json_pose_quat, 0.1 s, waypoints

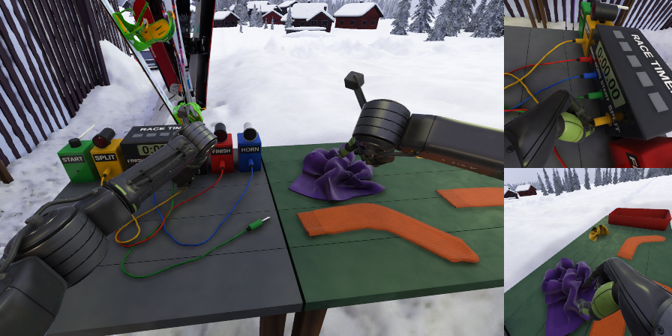R 588 -307 940, 63 18 -75, 26 -97 -1, 19, tips 15 23 124, 15 70 125, 7 44 74, -10 40 66, -21 39 60. L 727 96 823, 66 -29 -70, 3 -92 40, 0, tips 12 -39 125, 17 -51 125, 6 -44 65, -9 -40 58, -21 -40 53. Base. Camera 108 -11 1219, 84 -10 -54, -11 -99 0
{"right": {"position": [0.588, -0.307, 0.940], "rotation": [0.052, -0.929, -0.122, -0.346], "gripper": 0.019, "thumb": [0.015, 0.023, 0.124], "index": [0.015, 0.070, 0.125], "middle": [0.007, 0.044, 0.074], "ring": [-0.010, 0.040, 0.066], "little": [-0.021, 0.039, 0.060]}, "left": {"position": [0.727, 0.096, 0.823], "rotation": [0.187, 0.917, 0.084, 0.342], "gripper": 0.000, "thumb": [0.012, -0.039, 0.125], "index": [0.017, -0.051, 0.125], "middle": [0.006, -0.044, 0.065], "ring": [-0.009, -0.040, 0.058], "little": [-0.021, -0.040, 0.053]}, "base": [0.000, 0.000, 0.000]}

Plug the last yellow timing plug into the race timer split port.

{"right": {"position": [0.589, -0.307, 0.939], "rotation": [0.049, -0.931, -0.114, -0.344], "middle": [0.007, 0.044, 0.073]}, "left": {"position": [0.724, 0.095, 0.825], "rotation": [0.189, 0.915, 0.082, 0.348], "thumb": [0.017, -0.062, 0.115], "index": [0.021, -0.027, 0.115], "middle": [0.006, -0.045, 0.063], "ring": [-0.010, -0.042, 0.056], "little": [-0.021, -0.041, 0.051]}, "base": [0.000, 0.001, 0.000]}
